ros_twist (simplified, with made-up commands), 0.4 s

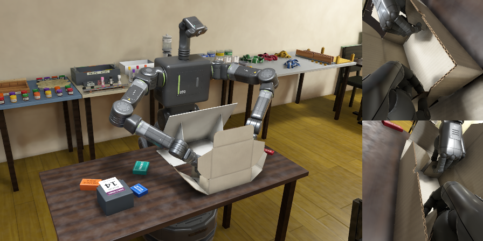R 477 -120 19, 2 22 -98, 37 90 21, 0, tips 8 40 104, 20 48 106, 6 45 63, -10 43 57, -22 42 51. L 540 44 37, 31 11 -94, -6 99 10, 0, tips 16 -36 106, 19 -50 107, 6 -46 62, -10 -43 56, -22 -42 51. Base. Camera 1576 -886 885, -80 45 -40, 48 88 3

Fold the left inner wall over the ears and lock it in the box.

right_twist: {linear: {x: 0.006, y: -0.041, z: 0.045}, angular: {x: -0.18, y: -0.32, z: -0.02}}
right_gripper: {position: 0.001}
right_thumb: {thumb_x: 0.000, thumb_y: 0.000, thumb_z: 0.000}
right_index: {index_x: 0.000, index_y: 0.000, index_z: 0.000}
right_middle: {middle_x: 0.000, middle_y: 0.000, middle_z: 0.000}
right_ring: {ring_x: 0.000, ring_y: 0.000, ring_z: 0.000}
right_little: {little_x: 0.000, little_y: 0.000, little_z: 0.000}
left_twist: {linear: {x: 0.000, y: 0.002, z: -0.006}, angular: {x: 0.00, y: 0.00, z: 0.00}}
left_gripper: {position: 0.000}
left_thumb: {thumb_x: 0.000, thumb_y: 0.000, thumb_z: 0.000}
left_index: {index_x: 0.000, index_y: 0.000, index_z: 0.000}
left_middle: {middle_x: 0.000, middle_y: 0.000, middle_z: 0.000}
left_ring: {ring_x: 0.000, ring_y: 0.000, ring_z: 0.000}
left_little: {little_x: 0.000, little_y: 0.000, little_z: 0.000}
cmd_vel: {linear: {x: 0.000, y: 0.000}, angular: {z: 0.000}}
